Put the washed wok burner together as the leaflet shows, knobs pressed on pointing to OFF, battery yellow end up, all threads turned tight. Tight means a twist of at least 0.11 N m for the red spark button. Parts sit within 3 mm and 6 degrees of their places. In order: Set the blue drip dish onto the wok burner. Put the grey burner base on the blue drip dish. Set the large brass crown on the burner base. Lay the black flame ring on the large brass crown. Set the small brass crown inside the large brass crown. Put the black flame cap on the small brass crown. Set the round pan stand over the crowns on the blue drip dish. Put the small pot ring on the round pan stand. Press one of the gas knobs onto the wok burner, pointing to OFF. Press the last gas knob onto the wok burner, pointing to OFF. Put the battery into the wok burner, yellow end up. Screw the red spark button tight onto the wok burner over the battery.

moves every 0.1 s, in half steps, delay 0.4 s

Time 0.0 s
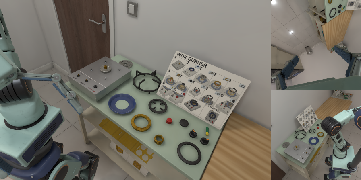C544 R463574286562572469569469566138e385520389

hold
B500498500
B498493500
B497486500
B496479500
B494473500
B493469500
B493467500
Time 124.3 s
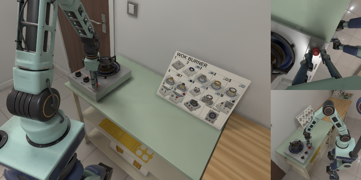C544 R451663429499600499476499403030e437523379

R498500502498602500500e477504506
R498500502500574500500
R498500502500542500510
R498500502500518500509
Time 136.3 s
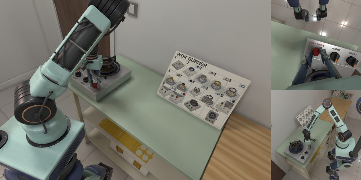C544 R451664429499600498401500513029e483538370

R500500500500604500500
R500500500498606498500
R500500500498604498500
R500500500500604498500
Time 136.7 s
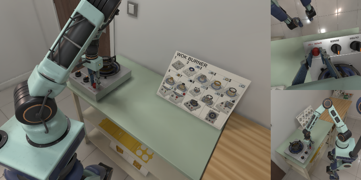C544 R451664429499600499427500569029e475533371

R500500500498604498500
R500500500498604500500e470490509
R500500500498604500500
R500500500498604498500
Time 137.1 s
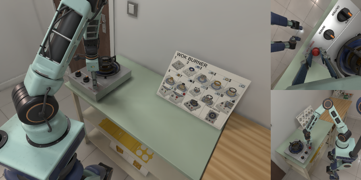C544 R451664429499600499489501599029e468529373

R500500500498604500500
R500498500498606500500
R500498500498606500500
R500498500498604500500
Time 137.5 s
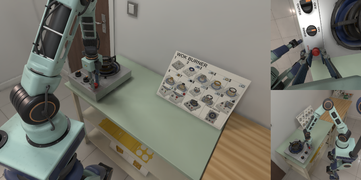C544 R451664429499600499571501571029e458525375

R500498500498604500500
R500498500498604500500
R500498500498604498500
R498498500498604498500
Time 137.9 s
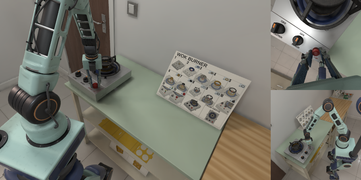C544 R451664429499600499600501498029e451524376

R498498500498606498500
R498498502498604498500e477500506
R498498502498604500500
R498498502498604500500
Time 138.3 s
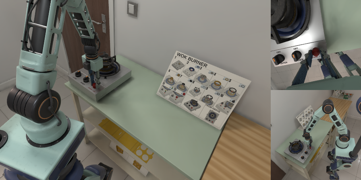C544 R451664429499600499569500427029e444523378

R498498502498606500500
R498498502498604500500
R498498502498604500500
R498498502498604500500
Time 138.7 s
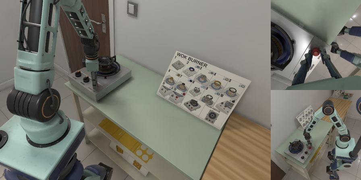C544 R452664429499600499496499400029e439523379

R498498502498604500500
R498498502498604500500
R498498502498604500500
R498498502500598500500
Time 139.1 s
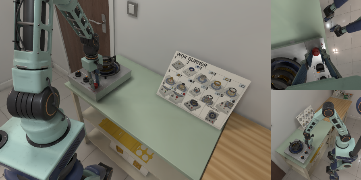C544 R452664429499600499425499434029e432523381

R498498502500572500500e466508508
R498498500498544500500
R496500499498522500500e474506507
hold
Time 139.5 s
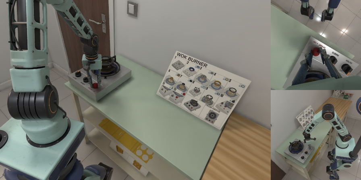C544 R452664429499600499400499506029e426524382

R496500497500502500500
hold
hold
R496500497498514502500e483506505
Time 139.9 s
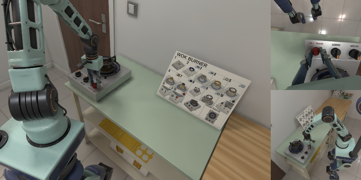C544 R452664429500600499406500534030e421526384

R496500497498526502500e470510509
R496500499500520500500
R496500499500508500500e483504503
hold
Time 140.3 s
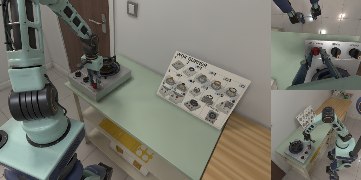C544 R452664429500600499407500536030e419526384

hold
R496500499500500502510
R496500499500500502509
hold
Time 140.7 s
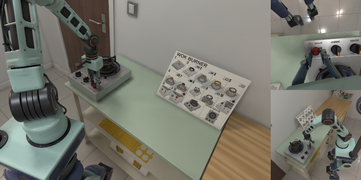C544 R452664429500600499412500547030e415527385

hold
hold
hold
hold
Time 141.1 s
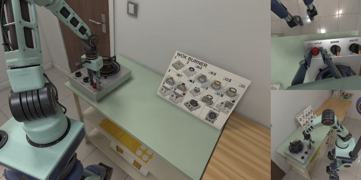C544 R451664429499600499412499547039e416527385

R500476498498498500500e480494486
R503450494498494500513e471486470
R509432485500482500500e489472453
R519424477500472500523
R522424472500466500500
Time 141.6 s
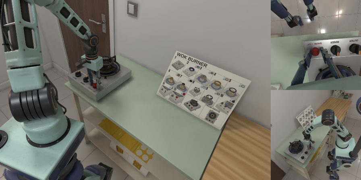C544 R452662429499600498412500547039e414527384

R521428473500466500507
R516442479500472500500
R511460486498480500500
R505480493498490500500
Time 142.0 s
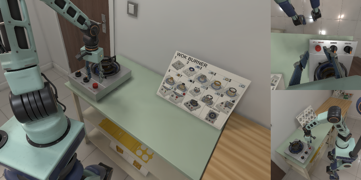C544 R455646425499600499404499529064e415519371

R502494498
hold
hold
hold
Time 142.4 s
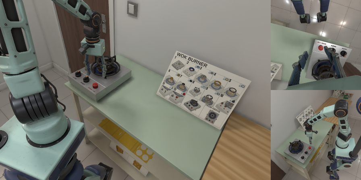C544 R457636421499600499401499514070e420515361

hold
hold
hold
hold
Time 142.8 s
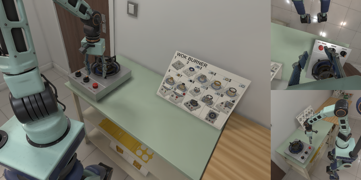C544 R457636421499600499401499514070e420515362

hold
hold
hold
hold
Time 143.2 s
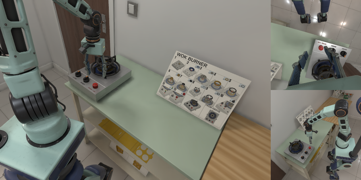C544 R457636421499600499401499514070e420515362

done
